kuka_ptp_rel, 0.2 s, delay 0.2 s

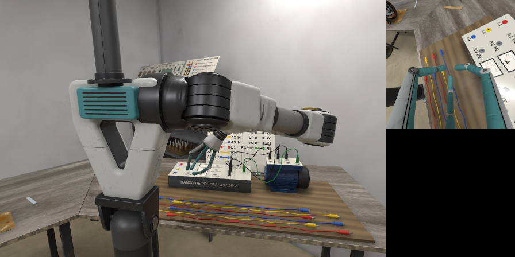R joints 67 50 -78 115 96 -60 109, 499 -29 1052, -6 61 -79, 60 -61 -52, 24, tips 0 -18 200, 16 9 199, -16 9 199. Torso joints 524. Base. Camera -462 -307 1461, 94 26 -21, 26 -97 -3

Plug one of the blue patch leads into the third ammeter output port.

PTP_REL {A1 -1.91, A2 -0.76, A3 -1.66, A4 0.62, A5 -1.70, A6 4.95, A7 7.98}
GRIP(24.9)
